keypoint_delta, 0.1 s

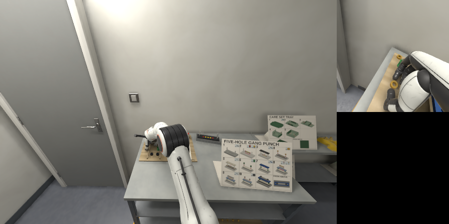R -192 749 765, -22 97 0, 1 0 100, 15, tips 24 41 155, 24 93 156, 9 62 105, -14 57 94, -30 56 84. Base. Camera 756, 0 46 89, 100 0 0

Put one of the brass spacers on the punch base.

R505500501498499504504499504t500500500i500500500m500500500r500500500l500500500 B500500500
